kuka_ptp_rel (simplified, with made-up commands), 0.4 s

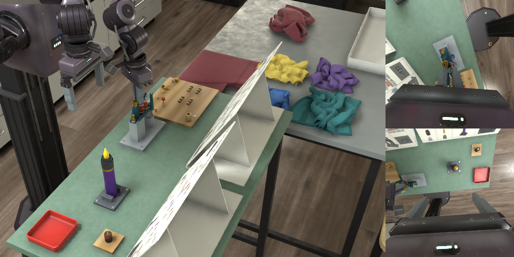R joints 164 36 -145 101 -84 51 129, 442 -289 328, 0 0 -100, 0 -100 0, 110. L joints 129 1 -117 96 -60 36 68, 436 -47 155, 0 1 -100, -89 46 0, 11. Torso joints 752. Base. Camera 1134 -1083 1047, -34 69 -63, 90 44 0

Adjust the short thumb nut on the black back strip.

L: PTP_REL {A1 -0.15, A2 -0.16, A3 -0.10, A4 -0.18, A5 0.03, A6 -0.06, A7 -0.17}
L: GRIP(25.9)
